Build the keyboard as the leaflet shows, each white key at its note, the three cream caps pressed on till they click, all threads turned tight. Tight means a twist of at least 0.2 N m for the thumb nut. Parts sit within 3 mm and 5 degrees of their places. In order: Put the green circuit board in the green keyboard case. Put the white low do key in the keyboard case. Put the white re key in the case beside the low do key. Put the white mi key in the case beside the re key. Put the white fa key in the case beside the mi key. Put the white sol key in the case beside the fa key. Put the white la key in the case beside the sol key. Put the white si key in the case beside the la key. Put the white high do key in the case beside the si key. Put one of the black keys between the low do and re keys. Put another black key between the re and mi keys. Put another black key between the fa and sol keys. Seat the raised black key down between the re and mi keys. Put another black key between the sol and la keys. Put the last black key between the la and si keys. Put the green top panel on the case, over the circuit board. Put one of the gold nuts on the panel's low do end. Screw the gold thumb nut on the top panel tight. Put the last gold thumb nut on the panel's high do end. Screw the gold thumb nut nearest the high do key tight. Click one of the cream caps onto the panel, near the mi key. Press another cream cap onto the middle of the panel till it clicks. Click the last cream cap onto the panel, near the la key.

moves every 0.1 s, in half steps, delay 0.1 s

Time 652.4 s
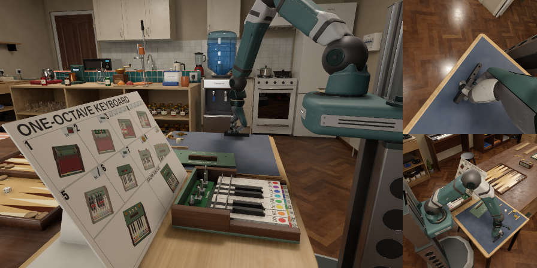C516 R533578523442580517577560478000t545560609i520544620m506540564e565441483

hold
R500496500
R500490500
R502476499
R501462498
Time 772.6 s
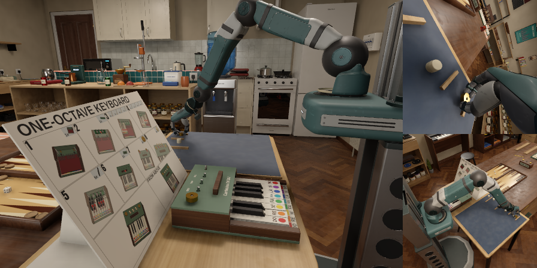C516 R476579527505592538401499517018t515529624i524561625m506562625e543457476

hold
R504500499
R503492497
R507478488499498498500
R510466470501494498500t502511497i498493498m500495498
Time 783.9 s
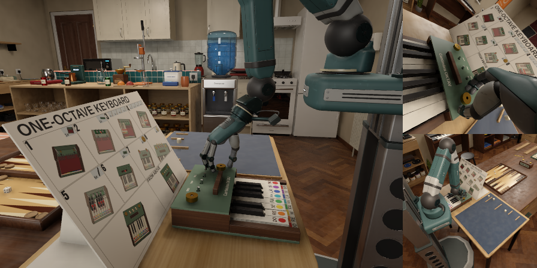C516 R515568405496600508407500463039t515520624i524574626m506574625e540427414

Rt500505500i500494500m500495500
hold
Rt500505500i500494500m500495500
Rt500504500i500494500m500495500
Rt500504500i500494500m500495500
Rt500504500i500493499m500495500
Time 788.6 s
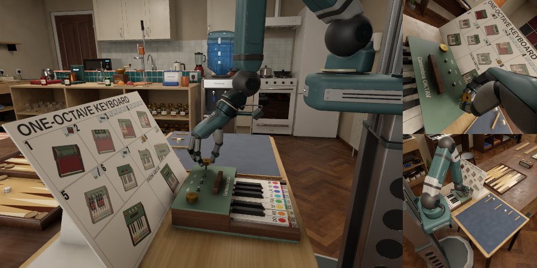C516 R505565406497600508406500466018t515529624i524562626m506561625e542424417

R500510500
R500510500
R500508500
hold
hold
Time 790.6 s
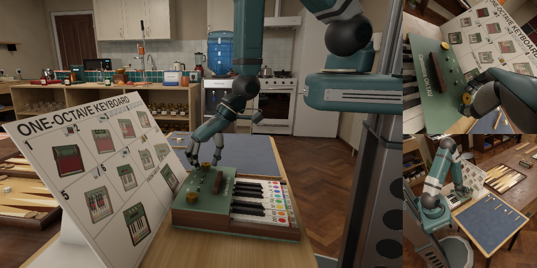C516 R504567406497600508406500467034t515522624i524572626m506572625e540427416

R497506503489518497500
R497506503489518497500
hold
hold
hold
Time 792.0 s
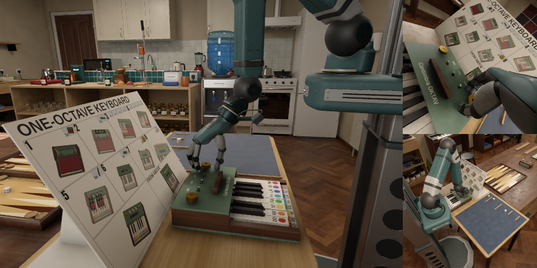C516 R507568403500600500403500476034t515522624i524572626m506572625e539428415

R503500526500508500500
R498502530500508500500m500495499
R496502530500508500500m500494499
R486500523499508498500i499497499m500494498
R473500514i498495499m500497499
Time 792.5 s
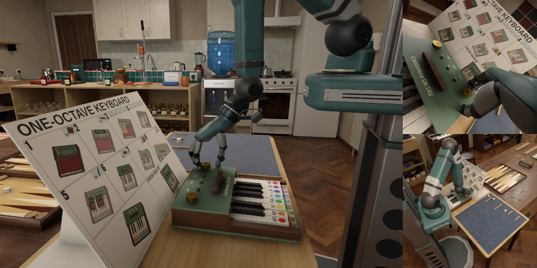C516 R507568409500600500402500482036t515522624i525576626m507571625e539428418

R465500502i498495499m500501500
R468500489500498500500i500499500
R481500478500494500500
R497498474501492502500
R502498470501492502500t504504500
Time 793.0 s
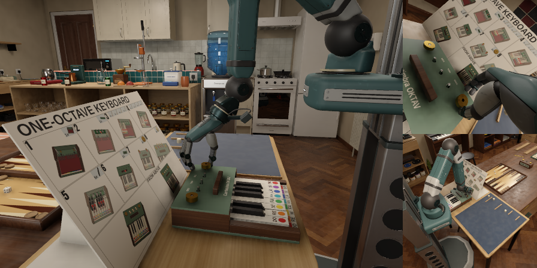C516 R501569407501600500402501481038t510518624i524571625m507571625e538428419

R504500472500492500500t506507500
R515500479t507509499
R526500490498496501500t506511499
R534498503t504509499
R533500513500502500500t500501500
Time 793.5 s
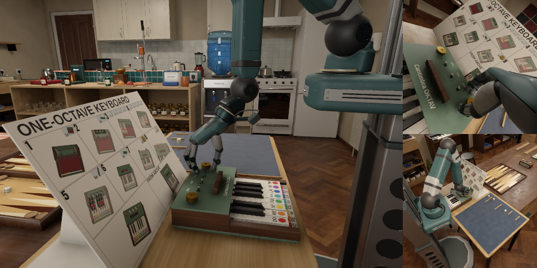C516 R505568402500600500403500476031t517524624i524571625m507571625e539428415

R519500522500506500500t498497500
R504502528500508500500
R499502532500508500500m499495499
R497502532499508498500m499493499
R486502525499508498500m499494499
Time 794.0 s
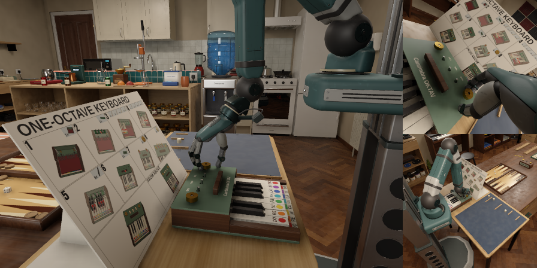C516 R507568408499600500402499481036t516523624i525575626m507573626e539428418

R473500514m500498500
R465500500i499495499m500501500
R467500487500498500500i499498500
R481500478500494500500i500500501
R497498474500492500500i500501500
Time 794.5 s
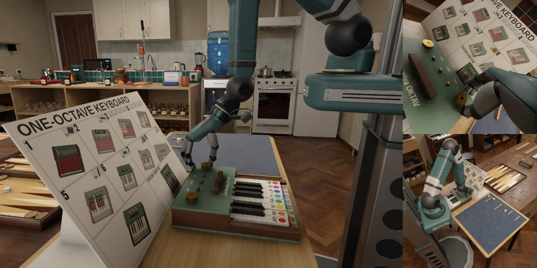C516 R501569408501600500402501483036t514520624i524570625m506571625e538428419

R502498470501492502500t503504500
R506500471501492502500t506507500
R515500479t507510500
R526500490498496501500t506511499
R534498503500500500500t503508499
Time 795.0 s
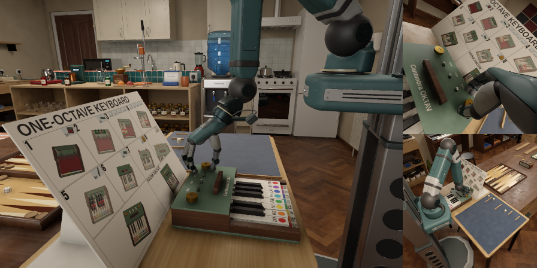C516 R503568402500600500403500476034t516522625i524571625m506571625e539428415

R533500513500502500500t499500500
R517500522500506500500t498497500
R506502527500508500500
R501502531499508498500t499498500
R497502532501508498500m500494499
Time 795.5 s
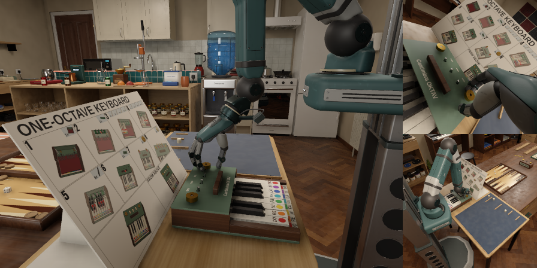C516 R507568406499600500402499480036t516523624i524573625m507576626e539428417

R484502525501506498500m500494499
R473502514500504500500i499494500
R466500499i499494500m500501500
R467498487500498500500i500498500
R481498478500494500500i500501500
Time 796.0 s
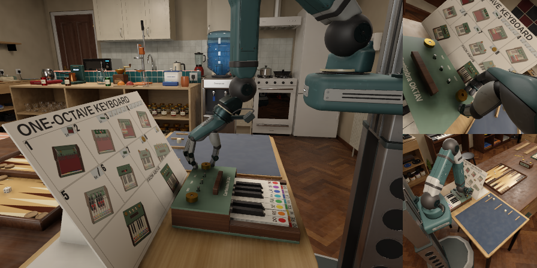C516 R502569409500600500401500483033t516522624i524570625m507570625e538428420

R497500474500494500500
R502500470500492500500t503504500
R504500472500492500500t505507500
R515498479499494502500t507509500
R528500490t506511499
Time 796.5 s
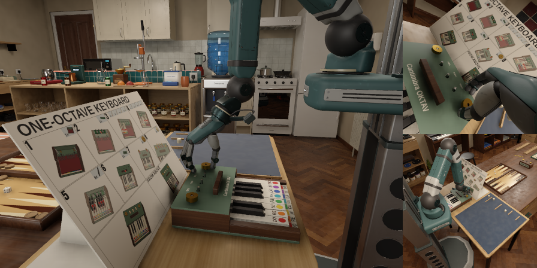C516 R502568403501600501403501477040t513517625i524571625m507571625e539428416

R534500503t504509499
R531500514500502500500t499501500
R517500522500504500500t498497500
R505500526499506498500
R499502532499508498500m499495499
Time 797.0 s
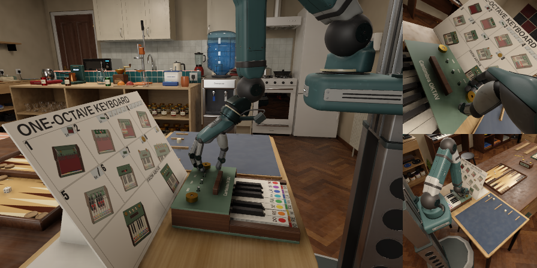C516 R508568405499600500403499478035t516524624i524571625m507576626e539428416

R495502533499510498500m499493499
R484502525m499494499
R473500514500504500500i499494499m500498499
R466500499500500500500m500501500
R469500486500498500500i500499500
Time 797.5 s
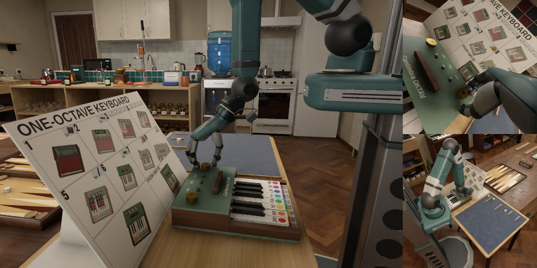C516 R503568410500600500401500483032t516523624i524571625m506570625e538428420

R481500478500494500500
R497498474500492500500
R502498470500492500500
R502500472500494500500t506507500
R501500481t506509500
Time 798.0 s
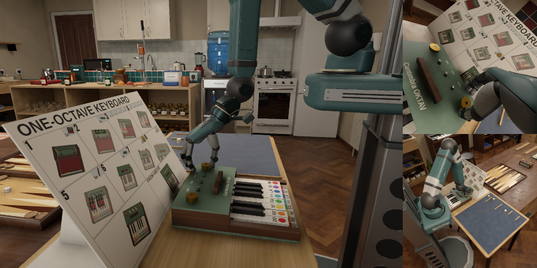C516 R501568404501600500402501478041t511515624i524571625m506571625e539428417

Rt505511500
R497498497499500502500t503510499
Rt502510499
Rt500509499
R498500501500500500500t499509499
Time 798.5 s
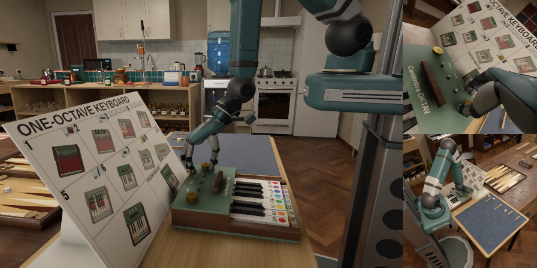C516 R501568402500600500403500477034t519521625i524571625m506571625e539428415

Rt498508498
R510500499500498500500t497507498
R524498497t496506498
R532498503t496504499
R532500511t497499500
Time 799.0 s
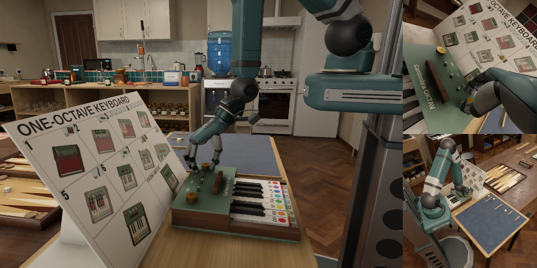C516 R505568402500600500403500476027t516528623i524571625m506571625e539428415

R520500519500504500500t499495501
R507500525500506500500t500494501
R501502531500508500500m500495499
R497502532499510498500m500494499
R488502524499508498500m500494499
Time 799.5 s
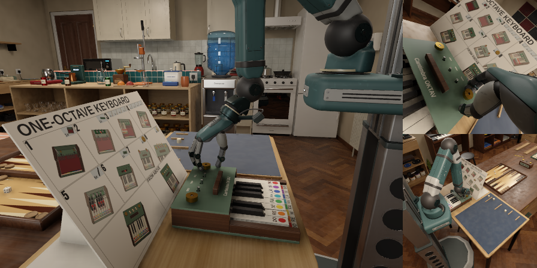C516 R507568407499600500402499480036t515523624i525575626m507574626e539428417

R476500517i498495499
R466500504i498495499m500501500
R464500490500498500500
R477500479500496500500i501500500
R493498475500494500500i501501500
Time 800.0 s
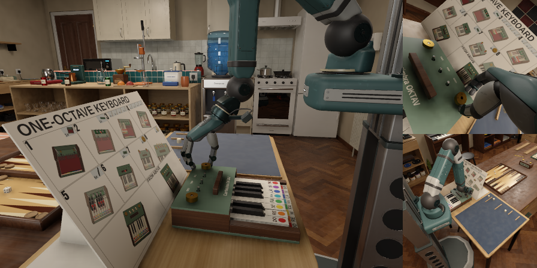C516 R501569408500600500402500482035t513521624i523570625m507571625e538428419

R500498471500492500500t504503500
R504500470501492502500t507506500
R514500477499494502500t508509500
R528500488498496501500t507512499
R534498501t504510499
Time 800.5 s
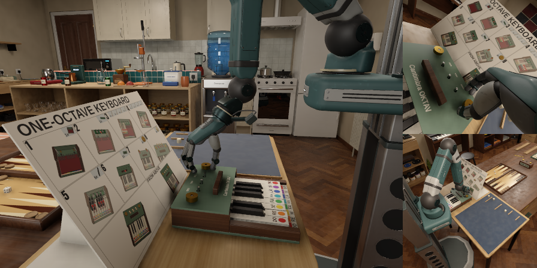C516 R503568402500600500403500476036t516520625i524571625m507571625e539428415

R534498511500502500500t500502500
R521500521500504500500t498498500
R508502527500506500500t497497500
R501502531499508498500m499495499
R497502532499510498500m499493499
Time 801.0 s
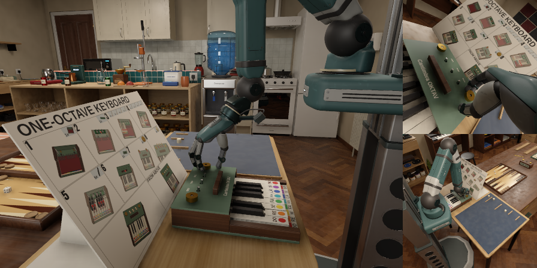C516 R507568406499600500402499479036t516523624i524572625m507576626e539428416

R487502527t500499500i499497500
R476502517500506500500i498494500m500496499
R466500504500502500500m500500499
R463500488500498500500m500502500
R477500478500494500500i500501500
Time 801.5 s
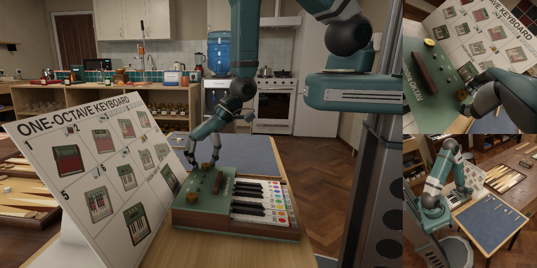C516 R502568409500600500401500483032t515523624i523570626m506570625e538428420

R495498474500494500500
R502498472500492500500i501501500
R502500470500492500500t506507500
R512500478t507509500
R526500488499496502500t507512500
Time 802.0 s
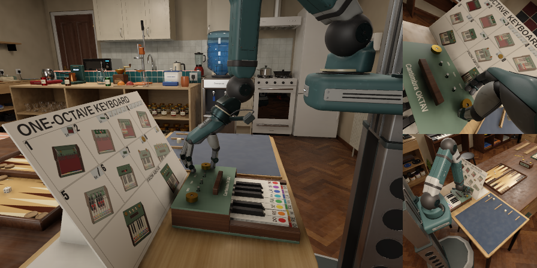C516 R501568403501600500403501477041t513515625i524571626m506571625e539428416

R535498500t504510499
R534500511500500500500t500502500
R521500521499504498500t498498500
R508500527499508498500t497496500m500499500
R501502531499508498500m500495499
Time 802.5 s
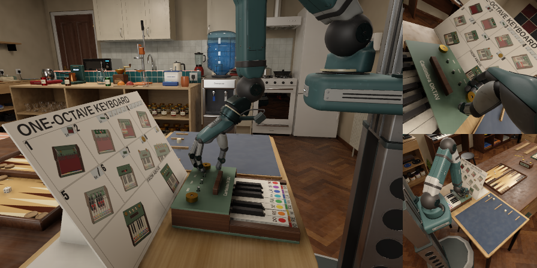C516 R508568405500600500403500477034t516525624i524571626m507576626e539428416

R497502532500510500500m500493499
R487502527m500493499
R476502517500506500500i498495499
R467500501500502500500i498494499m500501500
R464500490500498500500i499498499
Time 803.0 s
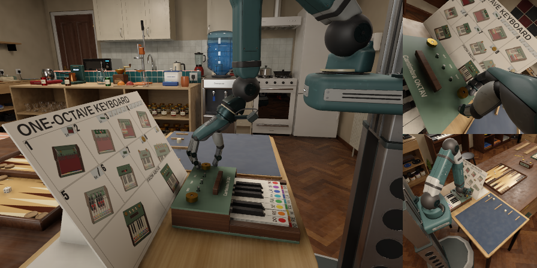C516 R504569410500600500401500484033t515522624i524571625m507569625e538428420

R475500480502494499500
R493498475500494500500i501501500
R502498470500492500500t503503500
R506500469500492500500t507506500
R514500475t508509500
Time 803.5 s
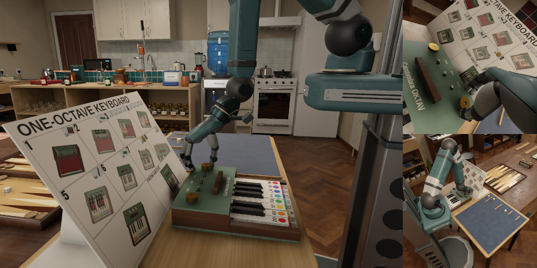C516 R501569405501600501402501478041t510515624i524571625m507571625e539428417

R526498488498496501500t507512499
R534498501t504510499
R535500513500502500500t500502500
R523500521500504500500t498497500
R507502525500506500500
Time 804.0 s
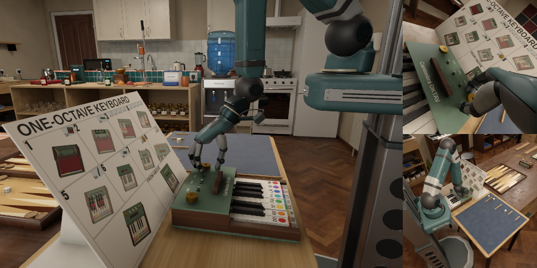C516 R507568404500600500403500477032t517526624i524571625m507575626e539428415

R500502529500508500500m499495499
R497502534499510498500t499499500m499493498
R487502527499508498500i499498500m499493498
R476500517500506500500i498495500m499496499
R468500503500502500500i498494500m500500501
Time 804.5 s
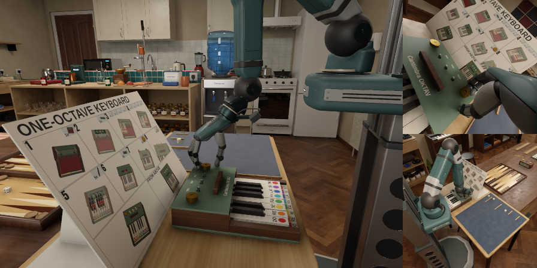C516 R506568410500600500401500483034t515522624i525574626m506570624e539428419

R464500490500498500500i499498500m500502501
R475500478500494500500
R493498475500492500500i501501500
R502498470500492500500t503504500
R504500470500494500500t506507500
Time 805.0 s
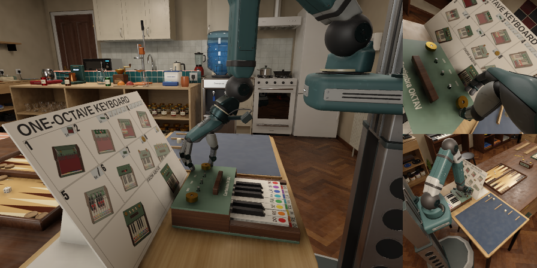C516 R501568406501600500402501479039t510516624i524571626m506571625e538428418

R500500477498496501500t508509500
Rt507512499
Rt505512499
Rt502511499
Rt500510499
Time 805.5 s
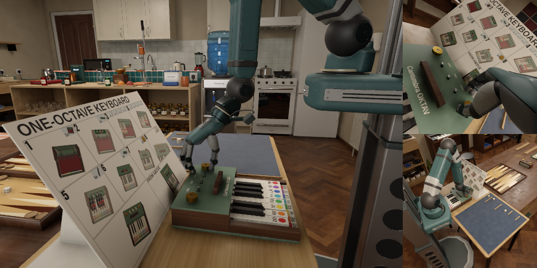C516 R501569402501600500403501477036t519520625i524571626m506571625e539428415

Rt498509498
R506498498501498502500t497508498
R520498498t496507498
R532498503500498500500t495504499
R536500510500500500500t495501500
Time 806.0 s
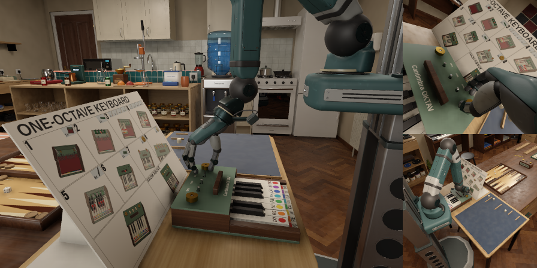C516 R504568402500600500403500476027t518529623i524571626m506571625e539428415

R528500517500502500500t498495501
R512500521500506500500t500494501
R502502529499508498500t501494501m500496499
R499502532499508498500m500494499
R492502529500508500500m500493498
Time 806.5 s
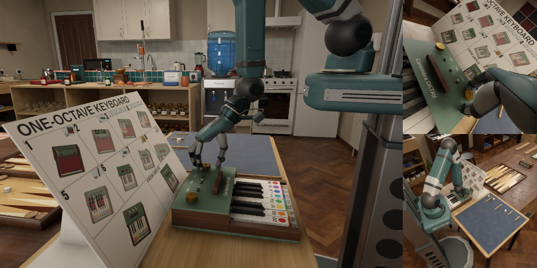C516 R507568407500600500402500480036t515524624i525574626m507575626e539428417

R481502520500506500500i498496499m500495499
R469500509i498494499m500499500
R463500494m500501500
R470500484500496500500i500499500m500502500
R487500477500494500500i500501500
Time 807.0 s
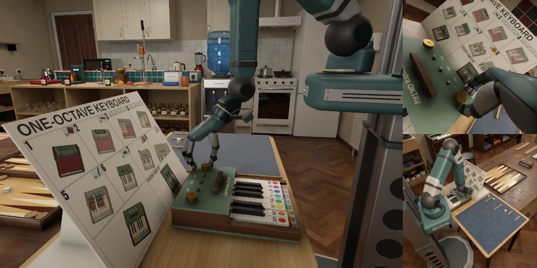C516 R501569409500600500401500483034t515521625i523570625m507570625e538428419

R499498473500492500500
R502500470500492500500t505506499
R509500473500494500500t507509499
R522498483498496501500t507511499
R532498497t505511499
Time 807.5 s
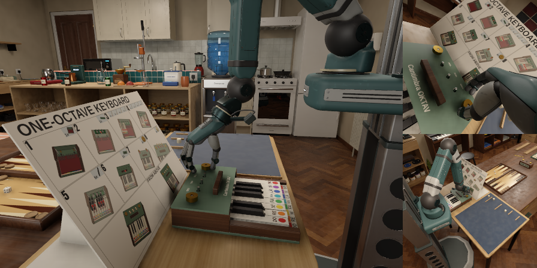C516 R502569403501600500403501477038t515518624i524571625m507571625e539428416

R536500508t501505500
R528500517500502500500t499499500
R511500524500506500500t498497500
R502502529500508500500t498497500
R499502534500508500500m499493499
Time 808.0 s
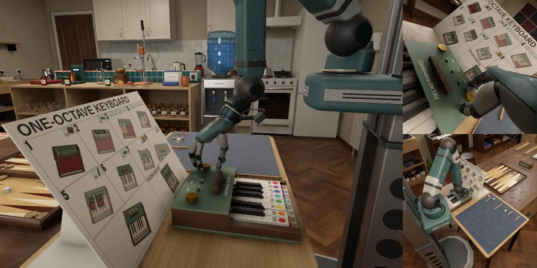C516 R507568405500600500402500479035t516524624i524571625m507576626e539428416

R492502529501508498500m499493499
R479502521501506498500m499494499
R469500509i499493499m500499500
R465498493500500500500m500502500
R472500481500496500500i500499500
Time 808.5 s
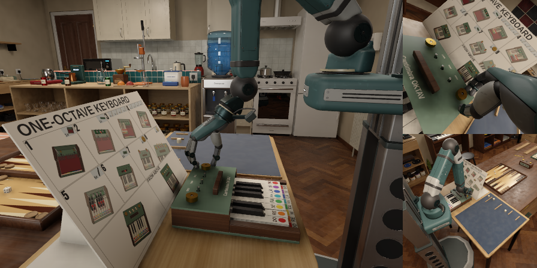C516 R503568410501600500401501483032t515523624i524570625m506569625e538428420

R487500477500494500500i500501500
R499498473501494502500t502502500
R502500470499494502500
R509500473499494502500t507508500
R522500481500494500500t508510500
